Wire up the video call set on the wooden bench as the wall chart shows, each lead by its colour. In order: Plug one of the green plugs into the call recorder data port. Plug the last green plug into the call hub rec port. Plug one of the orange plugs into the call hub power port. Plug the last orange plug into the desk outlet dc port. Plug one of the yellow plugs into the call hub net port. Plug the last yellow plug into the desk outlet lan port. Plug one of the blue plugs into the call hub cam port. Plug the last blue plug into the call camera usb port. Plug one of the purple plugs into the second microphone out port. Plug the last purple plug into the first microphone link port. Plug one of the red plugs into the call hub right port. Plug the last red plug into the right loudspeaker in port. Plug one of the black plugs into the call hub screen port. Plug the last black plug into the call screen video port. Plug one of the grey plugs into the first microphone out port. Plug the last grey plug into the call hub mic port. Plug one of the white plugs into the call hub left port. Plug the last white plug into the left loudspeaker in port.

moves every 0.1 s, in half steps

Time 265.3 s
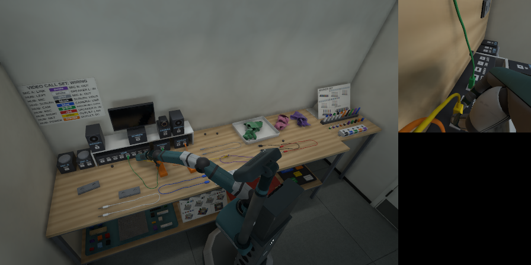C541 R398808536473557577405499468003t516534624i516559626m506545563e513751466

R499500506t501513496i502487495
R499500504500500500500t501514496i502485495
Rt502516495i503484494
R502500500t502518494i503483493
hold
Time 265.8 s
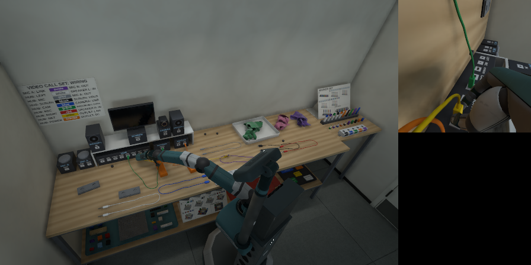C541 R398808536473557578405499468003t516534624i516558626m506545563e513752466

Rt501514496i502487496m500500499
Rt501509498i501492498
Ri501491497
R500500502t501514496i502485495m500500501
Rt502516494i503484494
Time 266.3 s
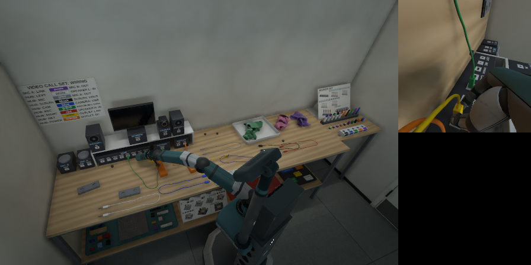C541 R398808536473557578405499468003t516534625i516558626m506545563e513752466

R498502502t502517494
R499502504i503484494
R499500506t501517494i502483493
R499498508t501521492i503480491
R498500510500502500500t502524491i504477490
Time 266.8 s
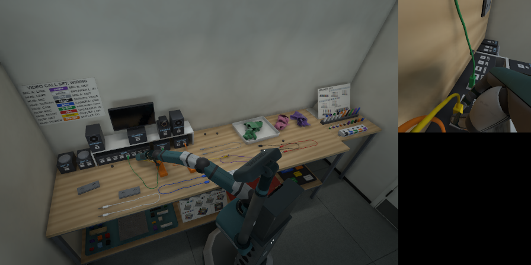C541 R397808536473557578405499468002t516534624i516558625m506545563e513753467

R496500513t502527488i505474488m500500499
R496500513t503530487i506471486
R496502515t503533484i505468483
R494502515t502532485
R494502515
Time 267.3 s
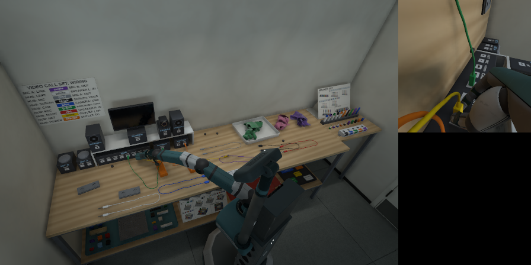C541 R397808538474557578405499468002t517535624i516558625m506545562e513755467

R498500514500502502500
hold
hold
R499500504t502528488i506472486
R502500498500500502500t500512496i502488496
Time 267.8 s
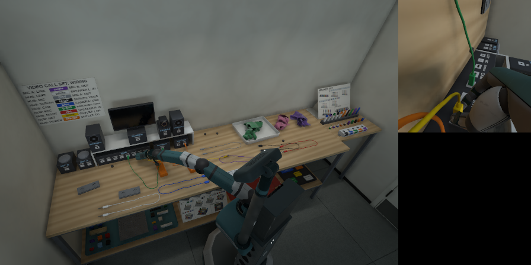C541 R397808538474557577405498469002t517535624i516558625m506545562e513755467

R502500498t500499500i500501500
R502500498t501497500i500502500
Rt501496500i500504500
R500498498t500491500i500510500m500499504
R504490487502498500500t499492500i499510499
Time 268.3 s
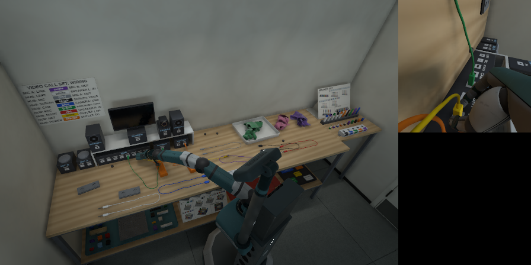C541 R397808537473557577405498469013t517527624i516566626m506544564e513753467

R508480474t498495500i499506500m500499508
R511470468500496500500i500501500m500500506
R513466466t499500500i500499500m500500503
R518458459500496498500m500500502
R519452451500496498500m500500502
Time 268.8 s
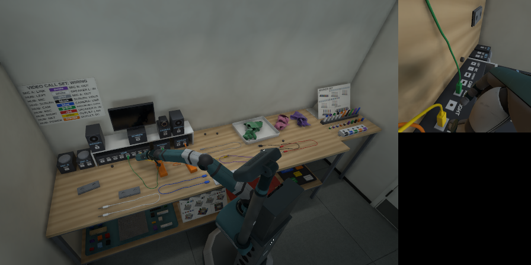C541 R401799527470557577406499465017t515524624i515569625m506543571e517740462

R517456453500496500500
R513466464500496500500m500500502
R507482481m500500502
R503494493
R500500500
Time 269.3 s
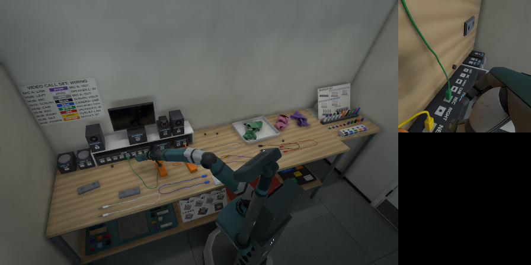C541 R403793521469557576407498463017t515524624i515569625m506543574e521732458

hold
R506498501498502500500t500506500i500495500
R531494505488508502500t500503500i500496500
R562490509478516503500t501513497i502488497m500500499
R583486512473522506500t500504500i500495500m500500501
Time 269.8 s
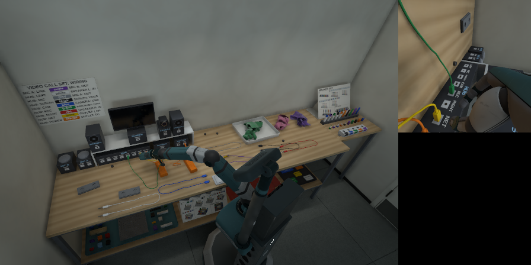C541 R412792522473564572405493471004t516533623i516561624m506543573e525727458

R592486516471526506500
R596486518471528506500t499499501i499500501
R598488517471528506500t500502500i500498500
R598488517471530506500t501510497i502490497m500500498
R598488517469530507500t500502500i500498500m500501500
